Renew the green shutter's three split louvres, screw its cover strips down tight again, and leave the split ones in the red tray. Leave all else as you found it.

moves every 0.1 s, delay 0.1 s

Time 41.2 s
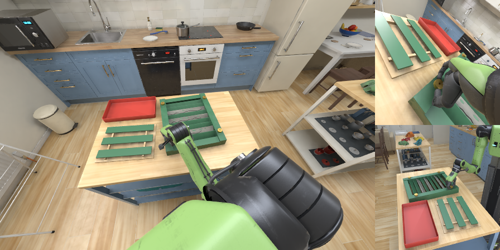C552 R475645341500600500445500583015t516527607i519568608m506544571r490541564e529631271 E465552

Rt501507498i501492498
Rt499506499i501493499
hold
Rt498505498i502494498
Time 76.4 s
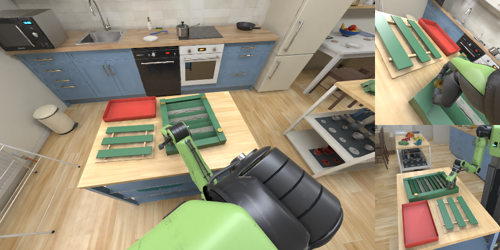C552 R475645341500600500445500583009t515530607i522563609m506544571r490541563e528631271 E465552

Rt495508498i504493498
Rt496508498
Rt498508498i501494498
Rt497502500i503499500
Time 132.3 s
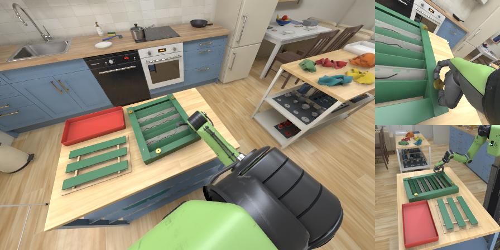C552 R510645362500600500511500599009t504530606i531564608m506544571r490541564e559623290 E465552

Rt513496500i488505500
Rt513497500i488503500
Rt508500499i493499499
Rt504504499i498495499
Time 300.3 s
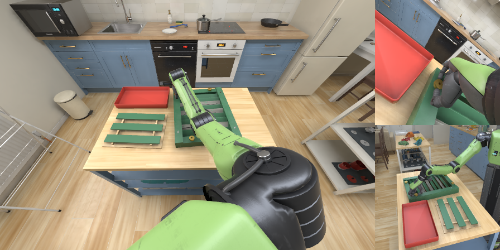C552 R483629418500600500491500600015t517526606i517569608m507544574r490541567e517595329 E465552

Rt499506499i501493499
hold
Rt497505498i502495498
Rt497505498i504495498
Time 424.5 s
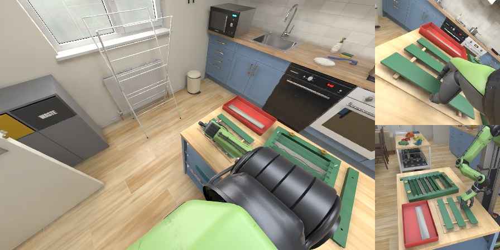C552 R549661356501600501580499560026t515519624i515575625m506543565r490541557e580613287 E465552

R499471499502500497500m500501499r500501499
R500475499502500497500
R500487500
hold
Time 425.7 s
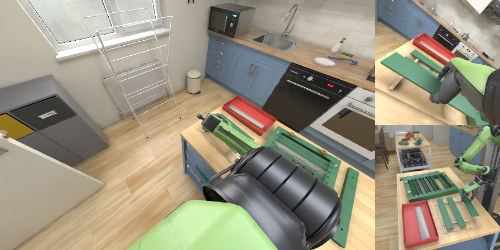C552 R549646356507600504582492557026t515519624i515575625m506544563r490542556e581611292 E465552

hold
B500500498
B500500493
B500500484
B500500475
R501500499 B500500467
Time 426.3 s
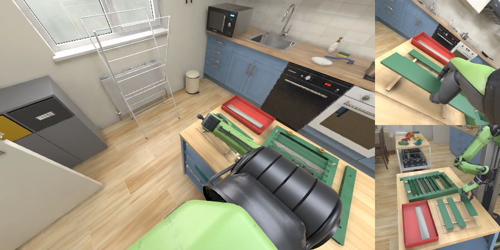C552 R549646356507600504582492557026t515519624i515575625m506544563r490542556e582611291 E465552

B500500460
B500500452
B500500445
B500500439
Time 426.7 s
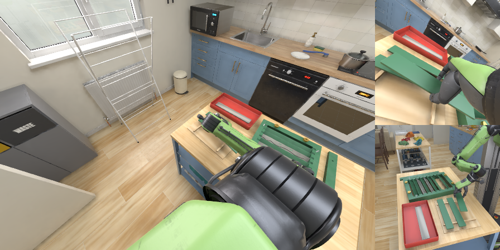C552 R549646356507600504582492557026t515519624i515575625m506544563r490542556e583611290 E465552

B500500433
R501500499501501500500 B500500428
B500500424
R500499499500500500500 B500500420
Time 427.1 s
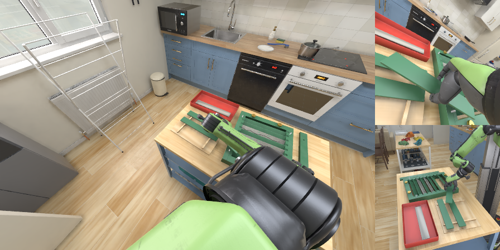C552 R549647356507600504582492557026t515519624i515575625m506544563r490542556e583610289 E465552

B500500417
B500500415
R500500500 B500500413
B500500413
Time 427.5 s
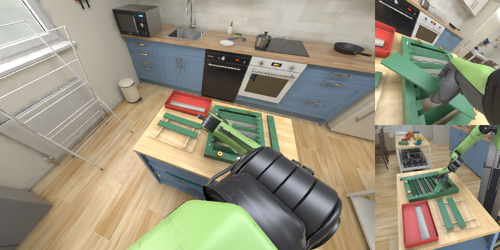C552 R549646356507600504582492557026t515519624i515575625m506544563r490542556e583610289 E465552

B500500413
B500500415
B500500417
B500500420
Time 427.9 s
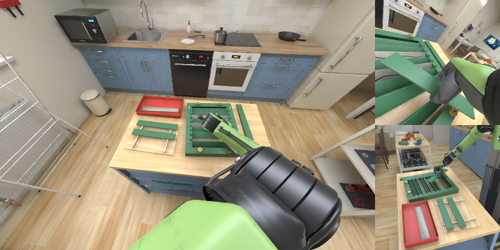C552 R549647356507600504582492557026t515519624i515575625m506544563r490542556e583611289 E465552

B500500424
B500500428
B500500433
B500500440
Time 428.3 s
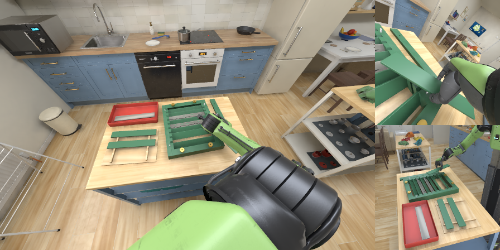C552 R549647356507600504582492557026t515519624i515575625m506544563r490542556e583611290 E465552

B500500446
B500500453
B500500460
R499499500 B500500469
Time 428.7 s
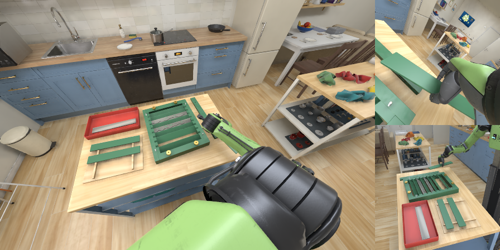C552 R549647356507600504582492557026t515519624i515575625m506544563r490542556e582611290 E465552

B500500477
B500500485
hold
hold
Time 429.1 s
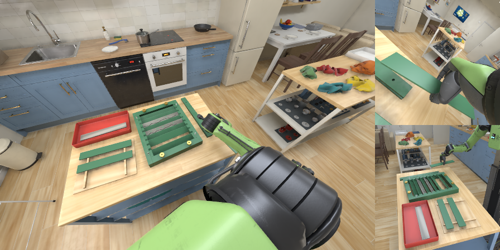C552 R549646356507600504582492557026t515519624i515575625m506544563r490542556e581611291 E465552

hold
R490500501499494501500 B500500500
R480500503498488503500
R472500504498484504500
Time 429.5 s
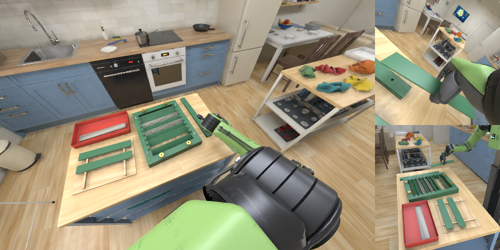C552 R547646356505600503579494561026t515519624i515575625m506544563r490542556e579612291 E465552

R469500504498482504500
R467500504498481504500
R467500504498481503500
R467500503498481503500
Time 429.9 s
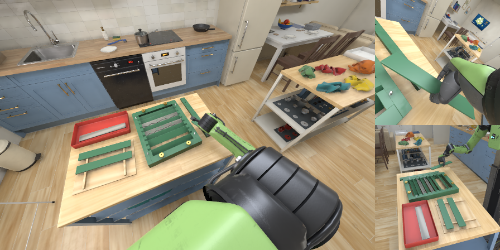C552 R534647358500600500560500580026t515519624i515575625m506544563r490542556e573616290 E465552

R466501503499481503500
R465501504499481503500
R465501504499481502500
R464501503500481502500
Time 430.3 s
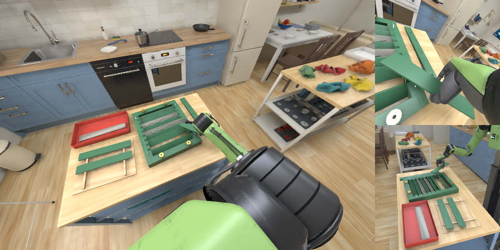C552 R520647359497600498536503593026t515519624i515575625m506544563r490542556e564621290 E465552

R464501503501481502500
R463500503501481501500
R462501503501481501500
R460501504501481500500
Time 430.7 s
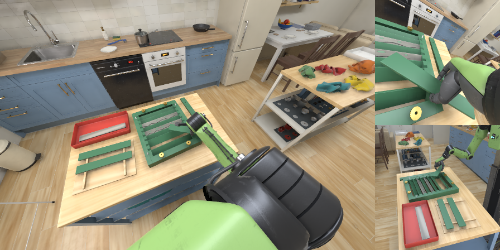C552 R505647361496600497509503600026t515519624i515575625m506544563r490542556e552625288 E465552

R460501503501481500500
R459501503501481500500
R458501503502481499500
R457500503502481499500
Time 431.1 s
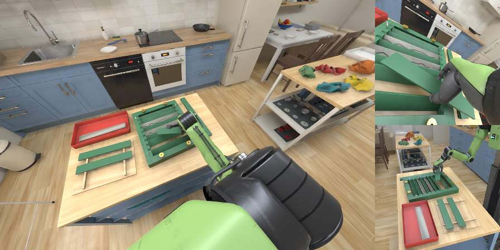C552 R488648362497600498482502598026t515519624i515575625m506544563r490542556e537628288 E465552

R458500503502482499500
R462500502501484498500
R468500501501486498500
R481500500501492499500
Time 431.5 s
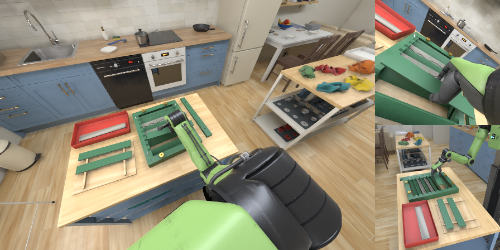C552 R472648364500600499458501591026t515519624i515575625m506544563r490542556e524627289 E465552

R493500499501497500500
hold
hold
R502512500
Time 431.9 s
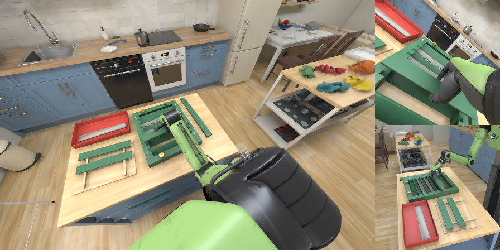C552 R469648364501600500453500588026t515519624i515575625m506544563r490542556e522627289 E465552

R503523500
R503523500
R501515500
R500509500
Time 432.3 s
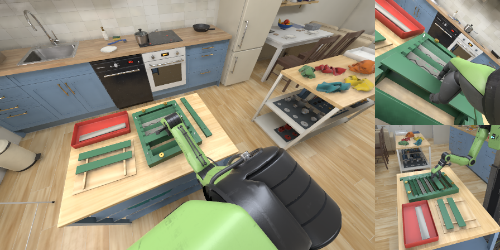C552 R470655364501600500453500589026t515519624i515575625m506544563r490542556e524628287 E465552

R500506500
R500503500
R500501500
hold
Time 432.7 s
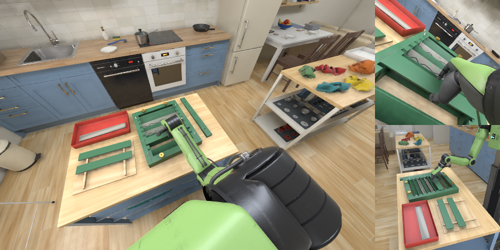C552 R470658364501600500453500588026t515519624i515575625m506544563r490542556e525628286 E465552

hold
hold
R500499499503501502500
R501499499506501505500
R502499498508501506500
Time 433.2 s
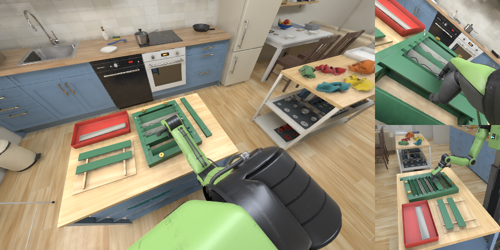C552 R470658364499600502454497589026t515519624i515575625m506544563r490542556e527629284 E465552

R502498497508500507500
R501498497511500509500
R501499496513499511500
R500499496510499508500
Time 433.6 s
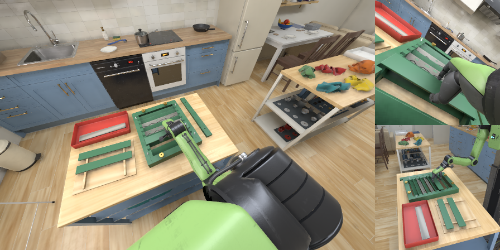C552 R470657363487598516456479587026t515519624i515575625m506544563r490542556e533631277 E465552

R499500497506499505500
hold
R498501499
hold
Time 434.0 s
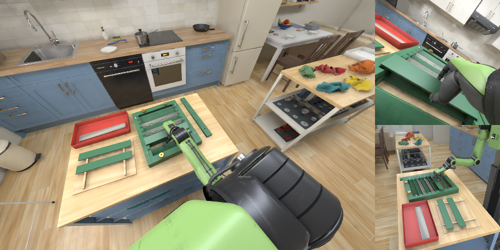C552 R469657363481595524456470585026t515519624i515575625m506544563r490542556e535631274 E465552

hold
R501500500
R502500501t501509499i501491499r500501500
Rt500503500i500497500r500501500
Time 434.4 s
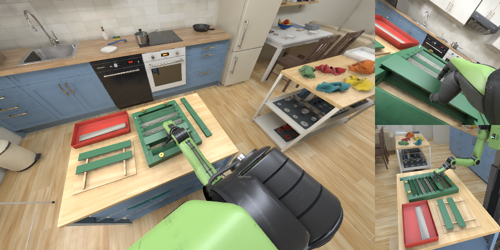C552 R470657363481595524456470585026t516519624i515575625m506544563r490542556e535631274 E465552

Rt500499500i500501500r500499500
R500500500500500500500t500498500i500502500r500499500
Rt500497500i500503500
hold
